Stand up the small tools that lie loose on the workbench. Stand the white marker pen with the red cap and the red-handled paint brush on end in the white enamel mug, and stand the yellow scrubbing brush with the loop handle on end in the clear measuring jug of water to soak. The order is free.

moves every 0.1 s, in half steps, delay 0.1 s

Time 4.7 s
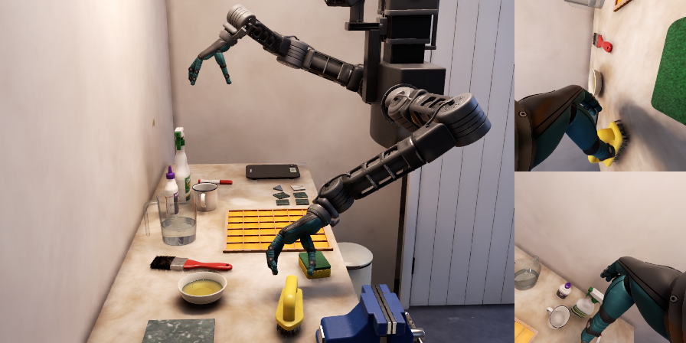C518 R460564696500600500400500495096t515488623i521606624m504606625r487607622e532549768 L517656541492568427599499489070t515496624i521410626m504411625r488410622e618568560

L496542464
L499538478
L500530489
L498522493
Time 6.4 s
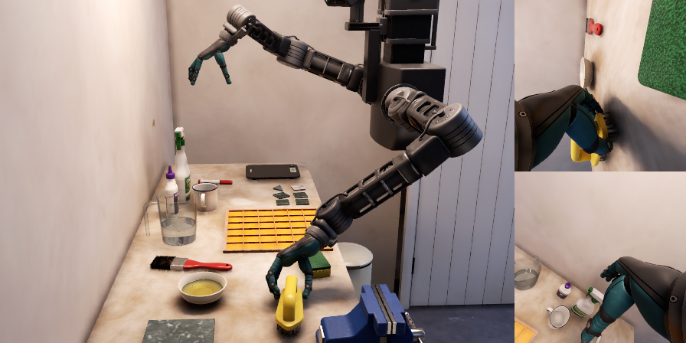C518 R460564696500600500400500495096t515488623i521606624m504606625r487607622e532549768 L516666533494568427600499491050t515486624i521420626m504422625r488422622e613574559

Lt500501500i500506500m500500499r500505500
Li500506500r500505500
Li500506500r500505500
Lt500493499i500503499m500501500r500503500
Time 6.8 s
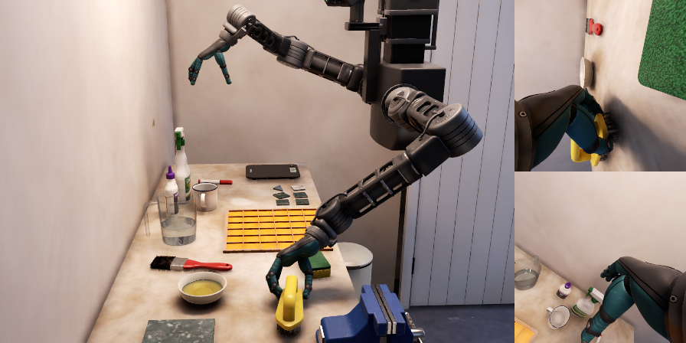C518 R460564696500600500400500495096t515488623i521606624m504606625r487607622e532549768 L516666533494568427600499491048t515487624i521427626m504423625r488428622e613574559

Lt501480497i500508498m500505500r500501500
Lt502469493i500514496m500508499
Lt502468492i499518495m500509498
Lt502469492i499520495m500511497r500502500
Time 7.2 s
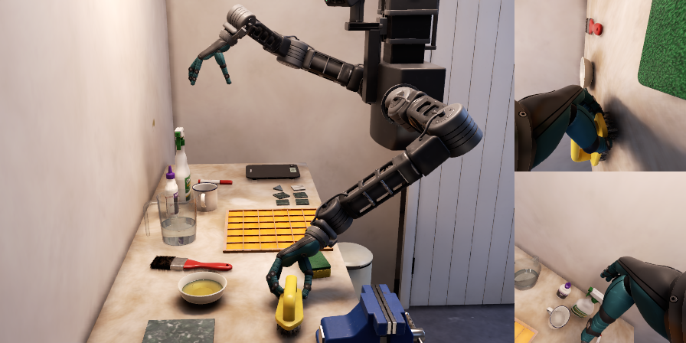C518 R460564696500600500400500495096t515488623i521606624m504606625r487607622e532549768 L516666533494568427600499491043t515483624i521426625m504423625r488430622e613574559

Lm500512497
hold
Lt503469492
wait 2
L500486500t502477495i500515497m500508498
L500470500t502478496
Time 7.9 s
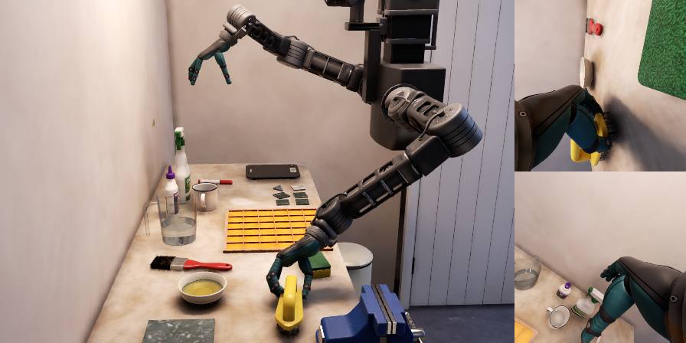C518 R460564696500600500400500495096t515488623i521606624m504606625r487607622e532549768 L516666533494568427600499491043t515483624i521427625m504424625r488432622e613574559

L497450503502500501500
L491434507506498502500t501478496
L481418517513494507500t501476495
L470408530520490509500t501472494i499517496m501509498
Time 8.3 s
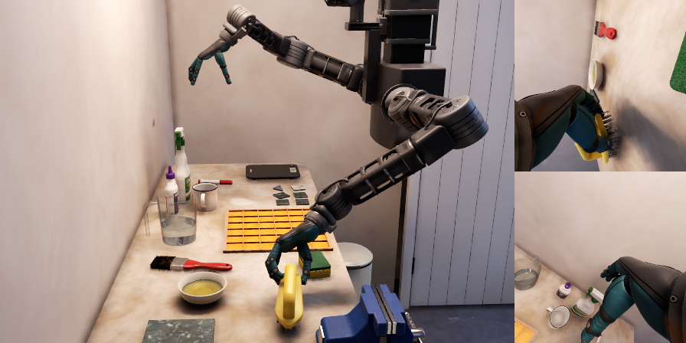C518 R460564696500600500400500495096t515488623i521606624m504606625r487607622e532549768 L515654535494570429600501492043t516484624i522427626m504424625r488432622e617570559

L460408541526486509500t501469492i499519495m501510497
L454412545528486510500t501468491i499520495m501511497
L450416550530486511500
L449422554530486511500
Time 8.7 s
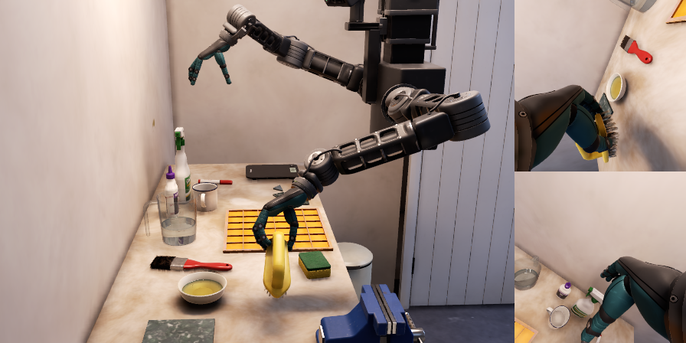C518 R460564696500600500400500495096t515488623i521606624m504606625r487607622e532549768 L507636544494582443600509502043t516483624i522427626m504424625r488432622e619566560

L445426559529484513500
L442430562529484513500
L439436563529486513500
L438440565528486512500
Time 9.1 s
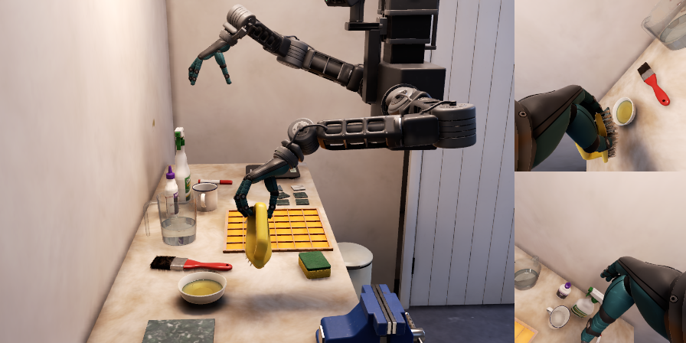C518 R460564696500600500400500495096t515488623i521606624m504606625r487607622e532549768 L495621557492592463598515516043t516483624i522427626m505424625r488432622e613571559

L438444567528486510500
L437448569530486511500
L435452570529486513500e423542513
L435456570529486513500e421534519
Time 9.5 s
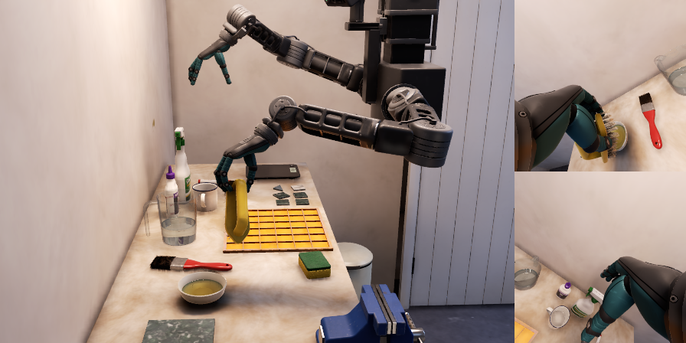C518 R460564696500600500400500495096t515488623i521606624m504606625r487607622e532549768 L482610573487598483594518530043t516483624i522427626m505424625r488432622e599582560

L434458572529486513500
L433464574529486513500
L433468576529484513500
L433470576529484513500
